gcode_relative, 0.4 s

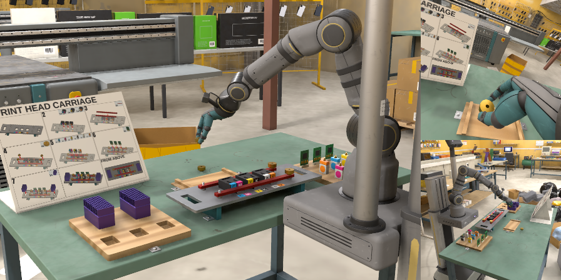R 501 219 980, 14 40 -91, 94 -34 0, 11, tips 13 24 105, 13 56 105, 5 38 53. Base. Camera -778 1049 1390, 80 -54 -26, -56 -83 -1

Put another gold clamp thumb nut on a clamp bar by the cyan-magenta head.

G91 G1 X-0.3 Y-0.1 Z-36.1 A0.0 B0.0 C0.0 S0.0
